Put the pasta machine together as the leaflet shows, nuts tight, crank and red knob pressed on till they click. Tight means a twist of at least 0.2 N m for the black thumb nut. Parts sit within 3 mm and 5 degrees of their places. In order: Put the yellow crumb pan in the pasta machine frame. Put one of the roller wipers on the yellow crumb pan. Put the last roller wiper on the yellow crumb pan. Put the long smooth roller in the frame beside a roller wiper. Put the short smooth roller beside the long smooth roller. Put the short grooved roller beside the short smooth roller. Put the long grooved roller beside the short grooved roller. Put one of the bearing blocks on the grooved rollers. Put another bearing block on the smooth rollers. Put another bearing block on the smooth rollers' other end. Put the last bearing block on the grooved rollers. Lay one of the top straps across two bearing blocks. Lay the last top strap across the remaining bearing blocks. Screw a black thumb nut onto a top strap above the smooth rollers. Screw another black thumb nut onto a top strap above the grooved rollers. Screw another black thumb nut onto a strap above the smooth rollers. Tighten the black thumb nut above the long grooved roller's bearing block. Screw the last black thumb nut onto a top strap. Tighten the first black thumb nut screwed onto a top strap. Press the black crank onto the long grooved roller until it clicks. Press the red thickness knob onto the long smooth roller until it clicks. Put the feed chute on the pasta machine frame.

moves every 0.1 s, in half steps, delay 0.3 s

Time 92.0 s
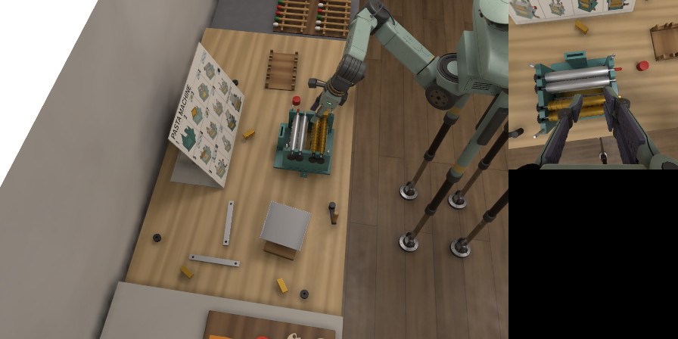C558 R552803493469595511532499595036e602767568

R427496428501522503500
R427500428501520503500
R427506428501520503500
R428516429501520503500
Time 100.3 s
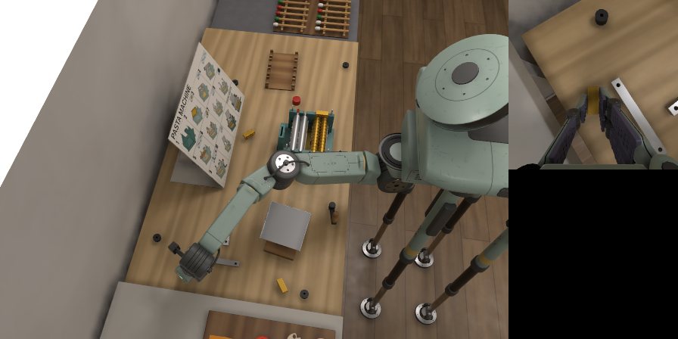C558 R452833374474594523567500575018e523782431

R560476590499492497500
R560478587499490497500
R560480587499490497500
R561478588500490496500
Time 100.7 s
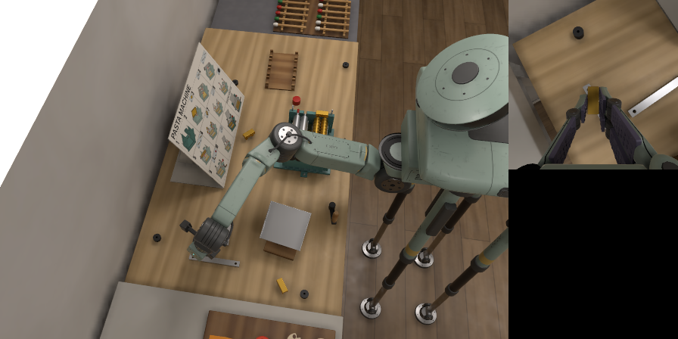C558 R463826390473594520562501579018e526775455

R561478588502492497500
R560480587501492498500
R562480591501490498500e559496596
R560478590499490497500
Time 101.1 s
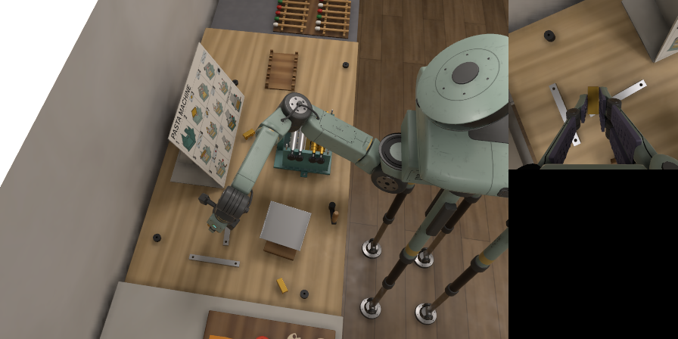C558 R476822408472594518555501583018e535771477

R560480587499492497500
R560480587501492498500
R560478587501490498500
R560478590501490498500
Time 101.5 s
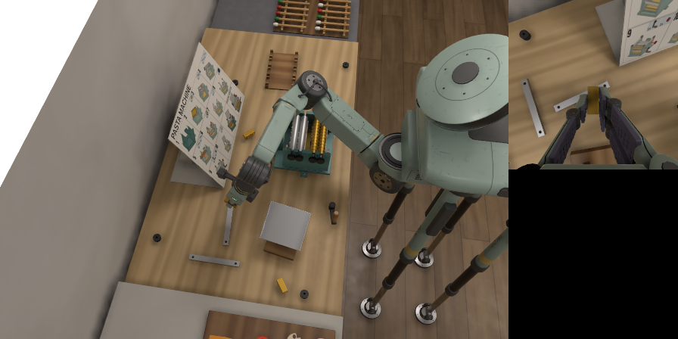C558 R489817428471594516549501587018e549770497

R560480587499490497500e585522568
R560480590501490498500e590528563
R560478590501490498500e595530559
R559478589501490498500e598526550
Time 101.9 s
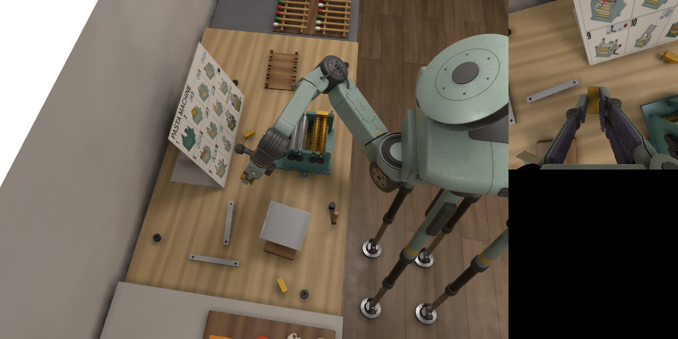C558 R502813446470594514543501591018e568772513

R560478590501492498500e616506539
R561478588500492500500e620506530
R561478588500490500500e622510522
R558480586500490500500e617510512
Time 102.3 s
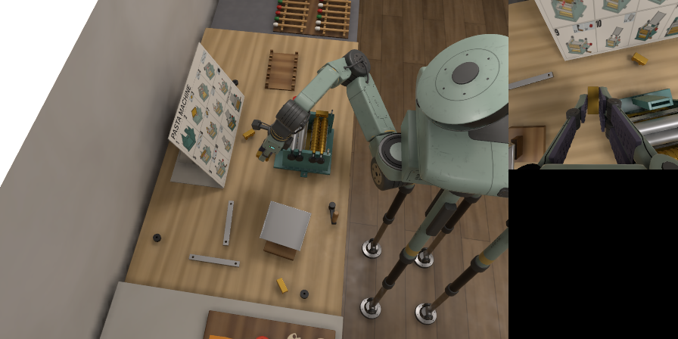C558 R514808465469594512536500593018e590777524

R559478589501490498500e611516506
R560478587501490498500e610510496
R560480587500490500500e605512488
R558480586500492500500e601502479
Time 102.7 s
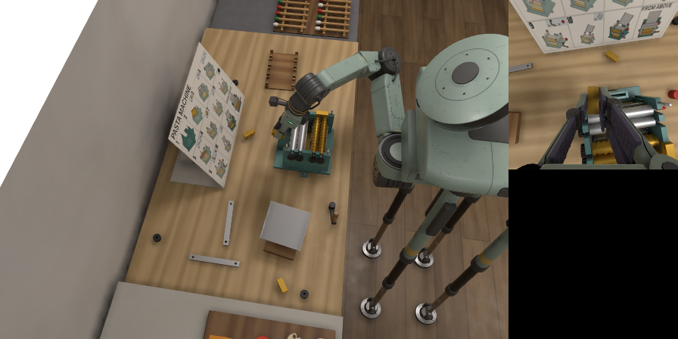C558 R528803484468594509529500596018e616780527

R558484586500492500500e590512479
R552506576502490501500
R544534563502490501500
R526552539
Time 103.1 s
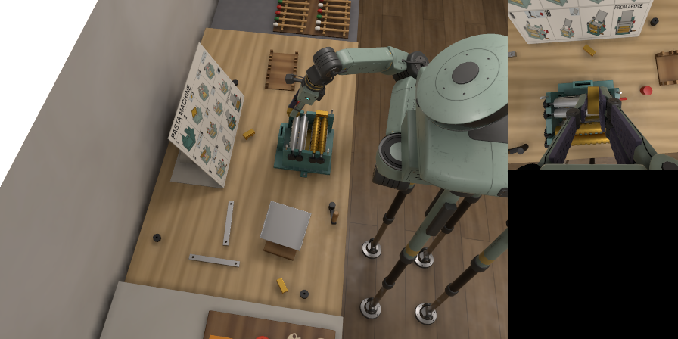C558 R540799503467594507522501598018e638782524

R510552515501496498500
R502532501
R499510497500500500500
hold
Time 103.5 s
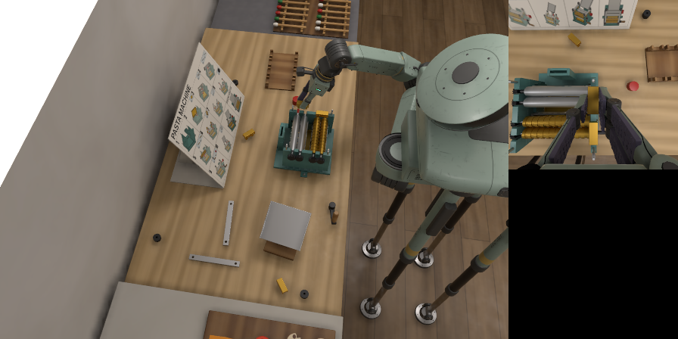C558 R547809512466594505516500599018e646794523

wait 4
R499502502
R497506501
R497516501
R500524500
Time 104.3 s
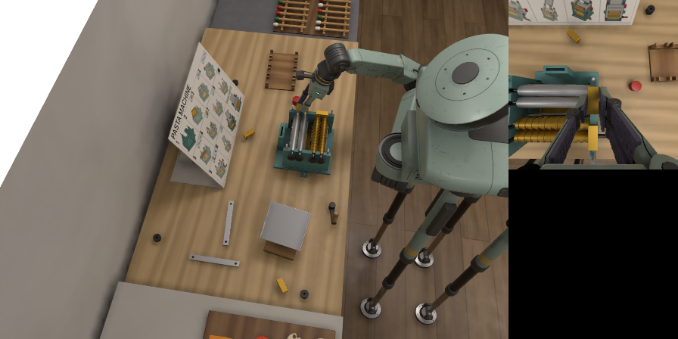C558 R547810512466594505516500599018e646794523

R502520501
R502512501
R500504500
R499502497
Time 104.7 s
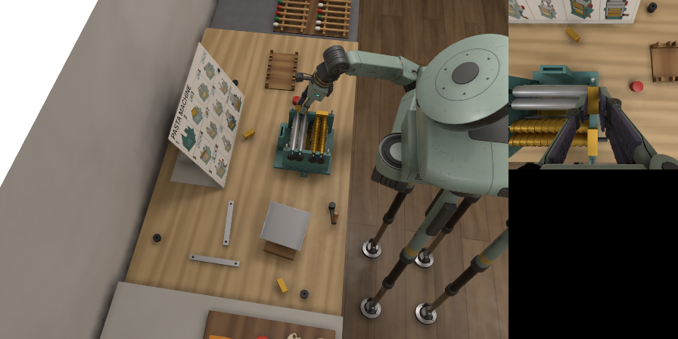C558 R546814512466594505516500599018e647797523

R498502496
R498504496
R500502500
R502502501
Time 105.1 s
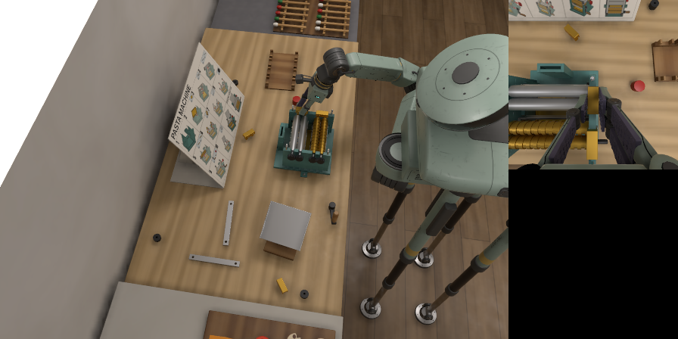C558 R546815512466594505516500599018e647797523

R502504501
R500504500
R500502500
hold
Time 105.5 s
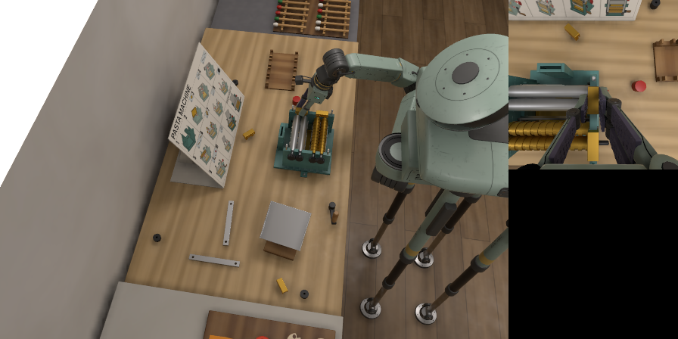C558 R546816512466594505516500599018e647798523

hold
R500500500500500500511
hold
hold
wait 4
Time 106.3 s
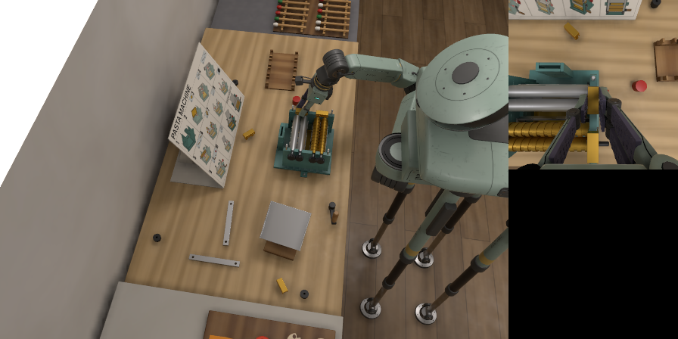C558 R546816512466594505516500599018e647798523

hold
hold
hold
hold
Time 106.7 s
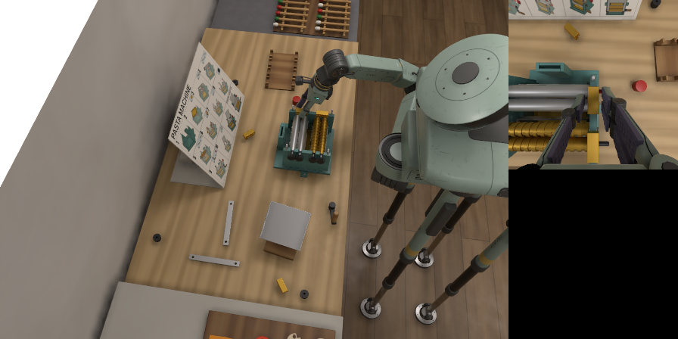C558 R546816512466594505516500599029e647798523

hold
R507482500
R509462496501498498507
R493448489502494497500
R467448480504486493500
R438460472504480489500e432414508
R417476467505476487500e410412507
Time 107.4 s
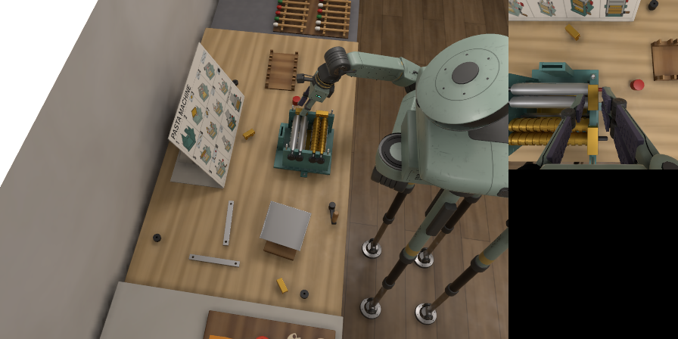C558 R547811511467594506515500599031e645793523

R412494464504474489500e397442508
R406508462504472489500
R408520463504474489500
R412526464504474489500
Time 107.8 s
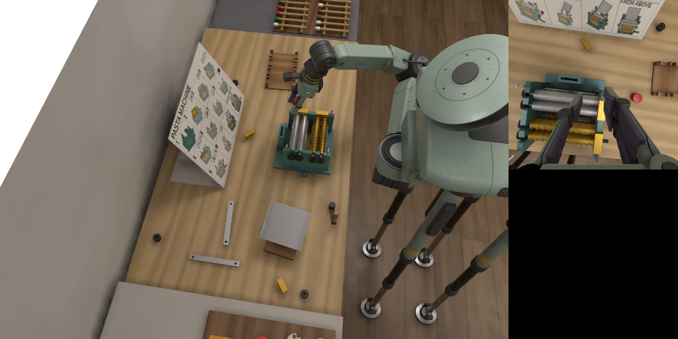C558 R533803505474597504500495600036e627778525

R412534464503474490500
R416540466503476490500
R417542467503476490500
R422542470502476492500
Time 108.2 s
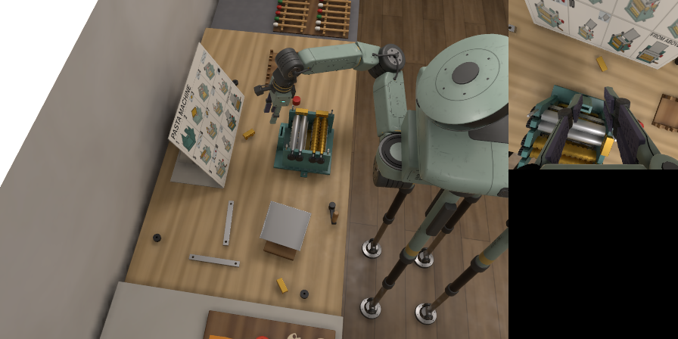C558 R514808497483598503479494598036e603774525

R434536474501480494500
R451528480500486496500
R474516489499492497500
hold
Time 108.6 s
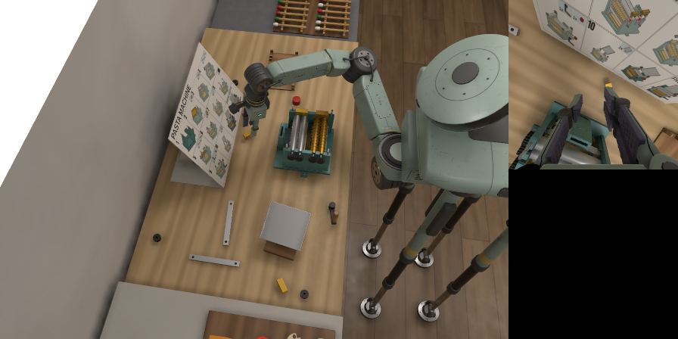C558 R496816490490599502462495592036e583776521

hold
hold
B500499500
B496495500
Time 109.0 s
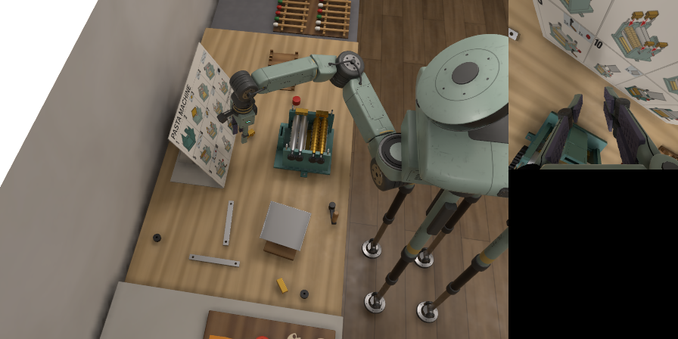C558 R492819488492600501457496590036e579777520

B490487500
B484478499
B479470499
B475466499
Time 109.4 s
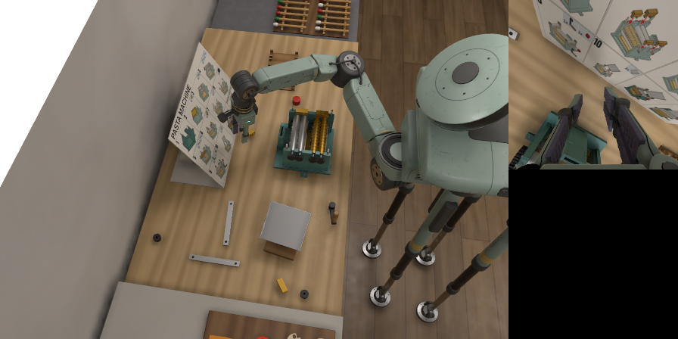C558 R493819489492600501457495590036e581777522

B474464499
B475466499
B478470499
B483477500
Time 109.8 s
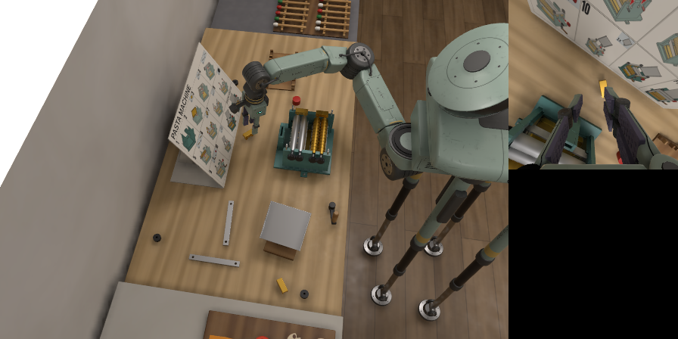C558 R504819501492600501458495591036e593777535

R498500499 B490486500
hold
hold
hold
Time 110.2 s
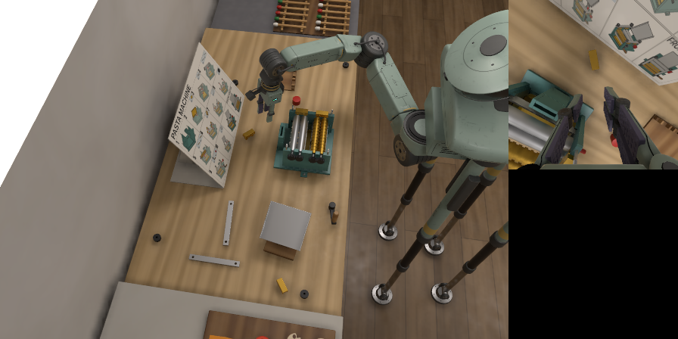C558 R515819512492600501458495591036e603777544

hold
hold
R484502492499494497500
R465506484500490496500
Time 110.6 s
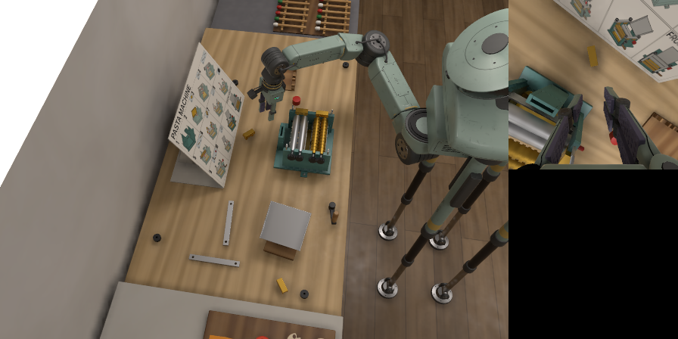C558 R515819512492600501458495591036e603777544

R448510478500486493500
R438512475500482493500
R438520472500480493500
R445528474500482493500
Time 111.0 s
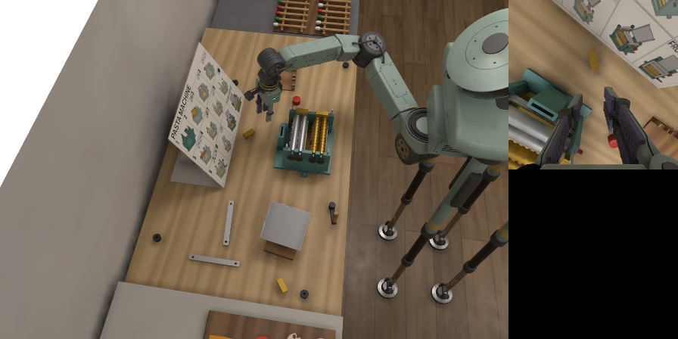C558 R510820510494600501453497588036e595777540

R465534484500488496500
R485536493
R497524501
hold
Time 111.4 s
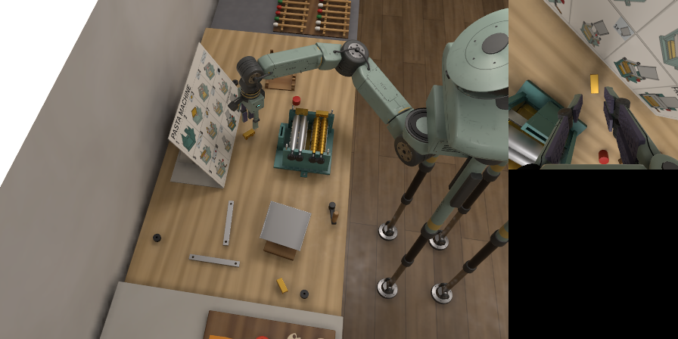C558 R498824505501600500442501581036e581780533

R500500500
hold
hold
R500516500
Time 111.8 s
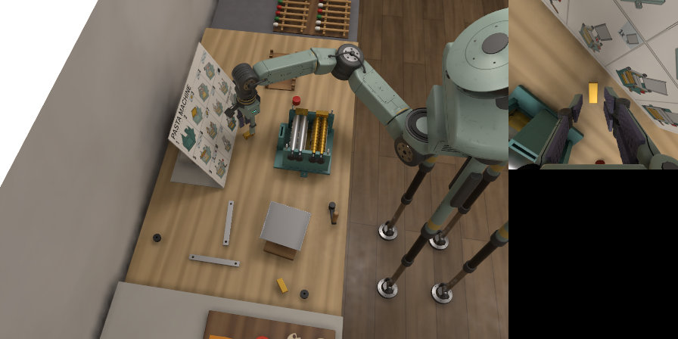C558 R497829504500600500441500581036e581782534

R500532500
R500540500
R502534501
R502526501
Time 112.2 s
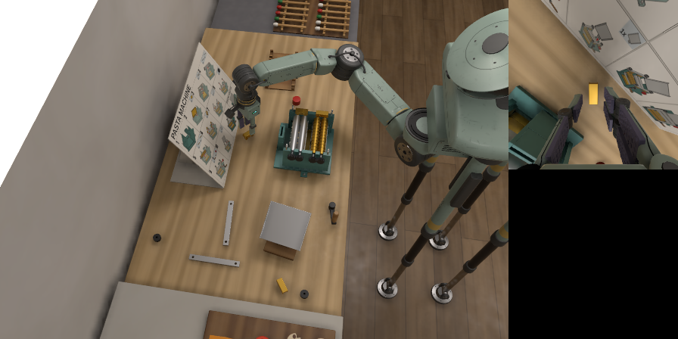C558 R497832504500600500441500581036e581783534

R500520500
hold
R500502500
R500500500500500500464
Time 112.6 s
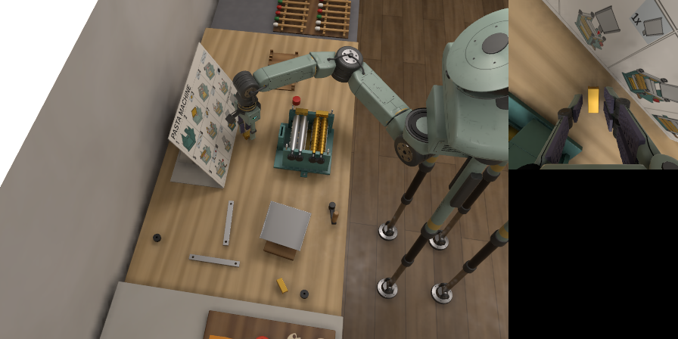C558 R497838504500600500441500581036e582786535

hold
hold
hold
hold
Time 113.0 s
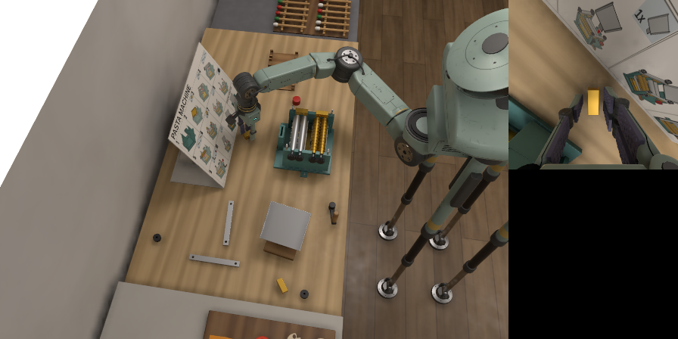C558 R497838504500600500441500581028e582786535

hold
hold
hold
hold
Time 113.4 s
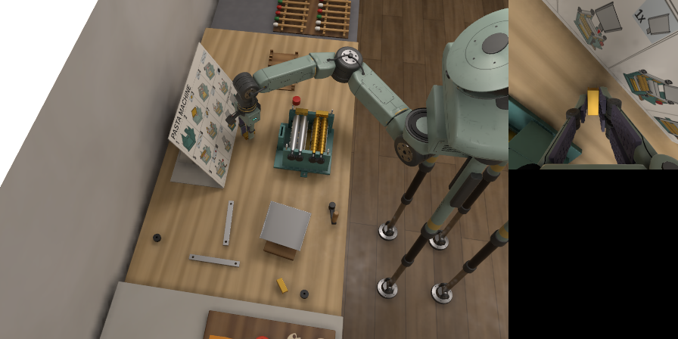C558 R497839504500600500441500581018e582786535

hold
R501472498500504500500
R504442498500508500500
R512416491500516500500
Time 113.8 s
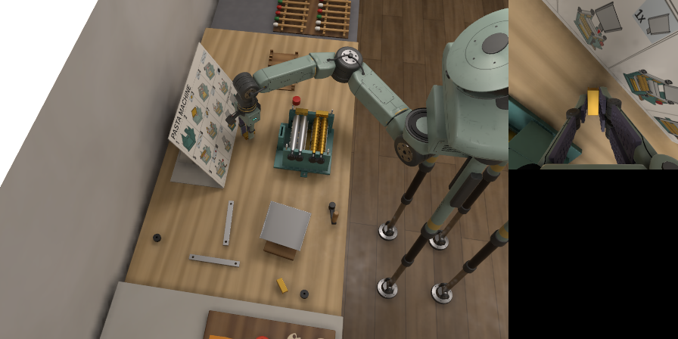C558 R497839504500600500441500581018e582786535

R523410481500522500500
R538412467500528500500
R555422456500532500500
R564440448498534499500
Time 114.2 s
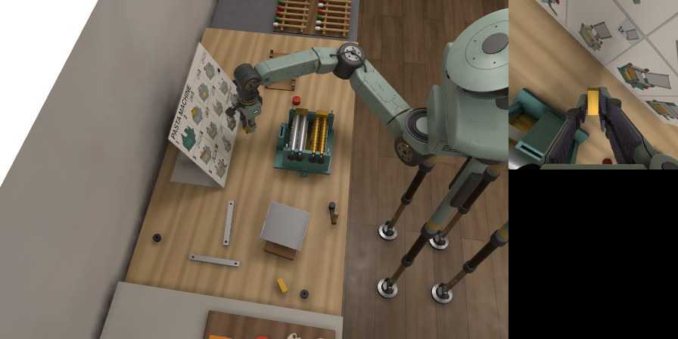C558 R500823502500600500450500587018e583778534

R571450440498534499500
R575460438499534497500
R577464434499534497500
R577464434499534497500e524480503
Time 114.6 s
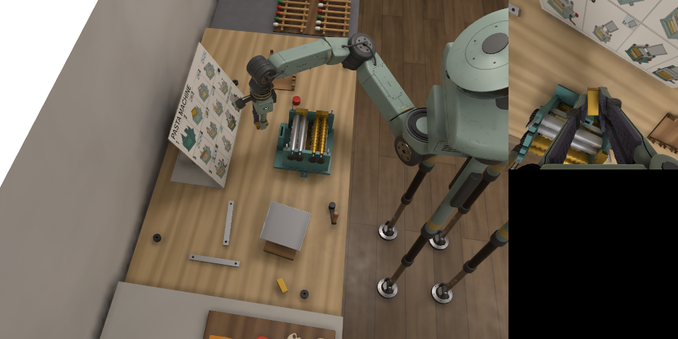C558 R513809491499600500473500596018e590768534

R576470436498536499500e514494504
R570496442498536499500e516494505
R559524452499532497500e509506508
R537544469499524497500e493530515
